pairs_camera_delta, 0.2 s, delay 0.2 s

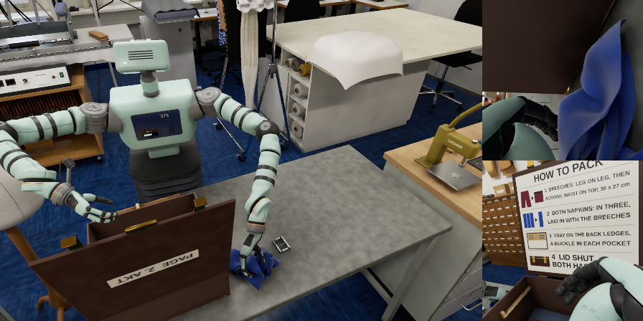R -370 137 876, 75 22 63, 44 54 -72, 41, tips 12 13 104, 18 66 106, 3 67 105. L 48 351 1006, 38 90 21, 72 -44 54, 52, tips 12 -7 104, 17 -72 106, 3 -72 105. Base. Camera 935, -2 -80 -61

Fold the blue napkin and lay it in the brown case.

R: position x=+0 y=+0 z=+0 grip=+1 thumb thumb_x=+0 thumb_y=+1 thumb_z=+0 index index_x=+0 index_y=+0 index_z=+0 middle middle_x=+0 middle_y=+0 middle_z=+0 | L: position x=-1 y=-1 z=-2 rotation rx=-0.4 ry=+0.1 rz=+0.0 grip=-30 thumb thumb_x=+0 thumb_y=-16 thumb_z=+0 index index_x=+0 index_y=+16 index_z=+0 middle middle_x=+0 middle_y=+16 middle_z=+0
